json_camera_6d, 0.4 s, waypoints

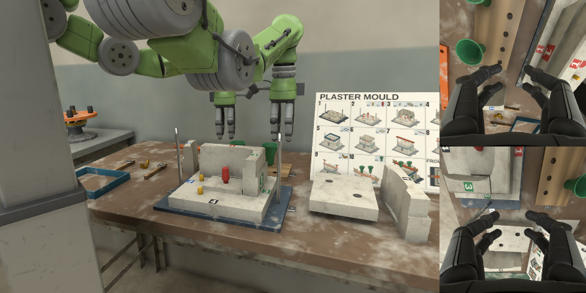R 173 -37 746, 5 96 29, 30 -29 91, 43, tips 18 -30 147, 18 30 146, -18 29 147, -18 -29 147. L 22 -45 892, 4 96 28, -12 28 -95, 36, tips 18 26 146, 18 -26 147, -18 -26 147, -18 27 147. Base. Camera 371, -4 -96 -29
{"right": {"position": [0.173, -0.037, 0.746], "rotation": [-0.953, -0.042, 0.300, 0.299, -0.287, 0.910], "gripper": 0.043, "thumb": [0.018, -0.030, 0.147], "index": [0.018, 0.030, 0.146], "middle": [-0.018, 0.029, 0.147], "ring": [-0.018, -0.029, 0.147]}, "left": {"position": [0.022, -0.045, 0.892], "rotation": [0.992, -0.006, -0.124, -0.117, 0.281, -0.952], "gripper": 0.036, "thumb": [0.018, 0.026, 0.146], "index": [0.018, -0.026, 0.147], "middle": [-0.018, -0.026, 0.147], "ring": [-0.018, 0.027, 0.147]}, "base": [0.000, 0.000, 0.000]}

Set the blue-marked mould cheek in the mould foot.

{"right": {"position": [0.082, -0.045, 0.817], "rotation": [-0.971, 0.105, -0.217, -0.238, -0.275, 0.932], "gripper": 0.043, "thumb": [0.018, -0.030, 0.147], "index": [0.018, 0.030, 0.146], "middle": [-0.018, 0.029, 0.147], "ring": [-0.018, -0.029, 0.147]}, "left": {"position": [-0.025, -0.064, 0.992], "rotation": [0.988, -0.079, 0.131, 0.148, 0.278, -0.949], "gripper": 0.037, "thumb": [0.018, 0.026, 0.147], "index": [0.018, -0.027, 0.146], "middle": [-0.018, -0.026, 0.146], "ring": [-0.018, 0.026, 0.146]}, "base": [0.000, 0.000, 0.000]}
